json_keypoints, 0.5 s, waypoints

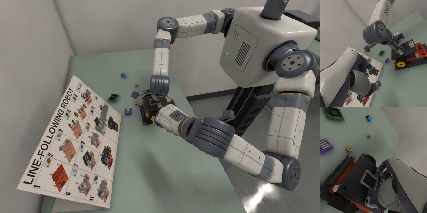R 494 4 80, -21 2 -98, 2 -100 -2, 18, tips 17 23 107, 17 68 108, 6 45 63, -10 43 56, -22 42 50. L 527 247 219, 13 -31 -94, -36 87 -34, 11, tips 15 -29 124, 15 -66 126, 6 -43 75, -10 -40 65, -21 -39 59. Base. Camera 646 549 657, -20 -65 -73, -97 25 4
{"right": {"points": [518.5, 1.8, 197.3, 493.3, 23.2, 80.4, 494.2, -15.3, 79.5], "thumb": [16.9, 23.1, 107.1], "index": [17.3, 68.2, 108.0], "middle": [6.3, 44.9, 62.6], "ring": [-10.3, 43.1, 55.6], "little": [-21.9, 41.7, 50.5]}, "left": {"points": [511.1, 284.5, 331.9, 521.6, 260.3, 213.9, 532.5, 233.6, 224.3], "thumb": [15.1, -29.0, 124.2], "index": [15.0, -66.1, 126.2], "middle": [6.4, -43.2, 74.5], "ring": [-9.6, -40.3, 65.5], "little": [-21.5, -38.9, 59.3]}, "base": [0.0, 0.0, 0.000]}

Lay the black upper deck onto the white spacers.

{"right": {"points": [518.4, 1.8, 193.9, 493.5, 15.5, 76.8, 494.0, -7.6, 76.3], "thumb": [17.0, 29.6, 104.6], "index": [19.1, 59.4, 104.3], "middle": [6.3, 45.0, 62.5], "ring": [-10.4, 43.4, 55.2], "little": [-21.4, 41.3, 51.4]}, "left": {"points": [511.1, 284.3, 331.7, 521.6, 260.2, 213.6, 532.6, 233.2, 224.1], "thumb": [15.2, -29.1, 124.2], "index": [14.8, -65.8, 126.1], "middle": [6.3, -43.2, 74.6], "ring": [-9.7, -40.4, 65.7], "little": [-21.1, -39.7, 58.7]}, "base": [0.0, 0.1, 0.000]}
